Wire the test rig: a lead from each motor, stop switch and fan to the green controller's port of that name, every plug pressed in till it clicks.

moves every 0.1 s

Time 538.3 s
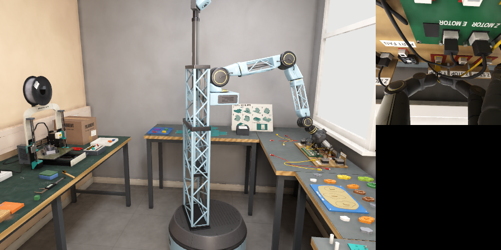C512 R759645695570571491513500599002t500486658i530625657m500511660r470625657e675487722

Rt500504500m500495500
Rt500504500m500495500
Rt500504500m500494500
Rt500502500m500493499
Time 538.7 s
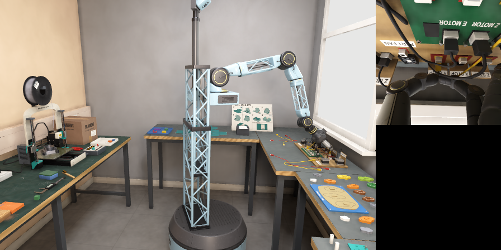C512 R759645695570571491513500599000t500488659i530625657m500509662r470625657e675487722

R500500500t500503498i500499501m500495497r500499501
Rt500505496i500495504m500492494r500493506
Rt500506496i500491508m500491494
Rr500492506
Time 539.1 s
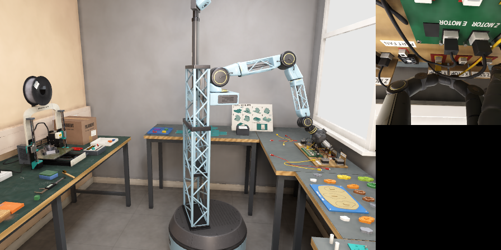C512 R759645695570571491513500599000t500488659i530620661m500508662r470620661e675487722

R500502500i500492506r500492506
R500504500i500492506r500492506
R500505500i500492505r500492505
R499506500i500493505r500492505
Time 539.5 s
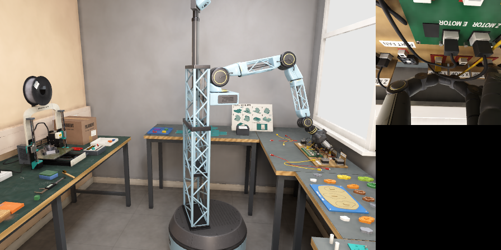C512 R759645695570570491513499599000t500489658i530610669m500508661r470610668e675488722

R499507500i500495503r500492505
R499508500i500495503r500492505
R499509500i500499501r500493504
R498510500i500498501
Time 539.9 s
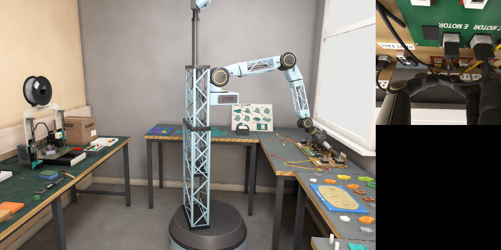C512 R759647695570570491513499599000t500489658i530605672m500508661r470601674e676489722

R498509500i500499500
R498510500i500500499r500498501
R498511499i500498501
R498512499t500505498i500495503
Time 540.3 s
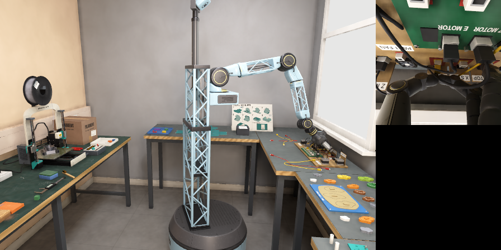C512 R759648696571570492512499599000t500489658i530605672m500509661r470598675e676490722

Ri500493503m500491496r500499500
Ri500495502
Ri500495503r500499500
Ri500492504r500498501
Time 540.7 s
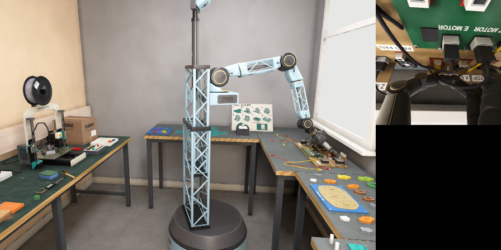C512 R759648696571570492512499599000t500489657i530604672m500509661r470596676e676490721

R498511499i500494503
R499504500t500502499i500499500m500494497r500506497e500502503
R499496500t500497500i500512492m500502499r500517491e499496502
R494486497t500493500i500512492m500506499r500527482e496484503
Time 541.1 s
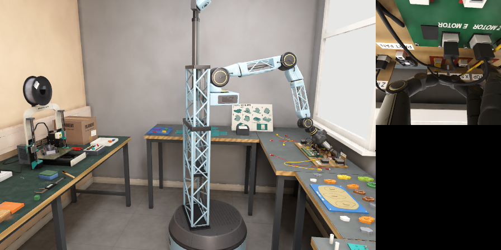C512 R759646695570571492512499599000t500488658i530609669m500510660r470607670e676489721

R486476493t500493500i500516489m500507499e494474497
R481468483504503500500i500512491m500506500r500511491
R478467472510506501500t500499500i500509493m500501500r500506495
R479470473519510502500t500497500i500505496m500503500e486461442
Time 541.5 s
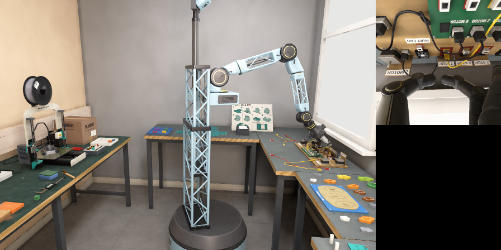C512 R751633687569572494519490598010t500482658i530623658m500516660r470624657e672475711

R481473482526513503500t500496500m500504500e483465443
R485477490526514504500e483471452
R488482492522513505500e484477459
R490485493520512506500e483481456
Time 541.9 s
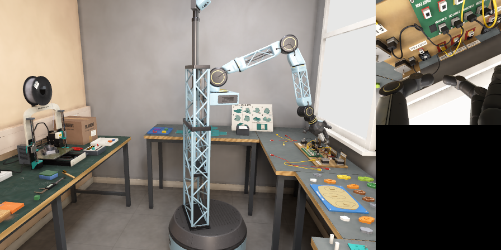C512 R744624683565576506539460583018t500479658i530625657m500520660r470625656e666462692

R490486494519512506500
R490486494519513506500
R490487495518513507500
R490487495518513507500
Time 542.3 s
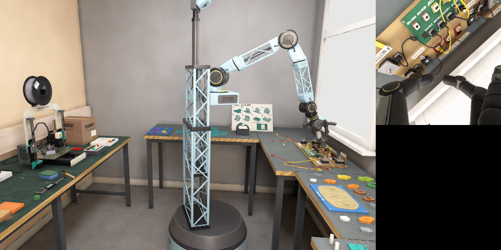C512 R740618681559579514558446560018t500478658i530625657m500520660r470625657e657456672

R489487495518515508500
R487488493518516509500e470499445
R485489493519518511500e469501448
R483490492521521512500e467504448
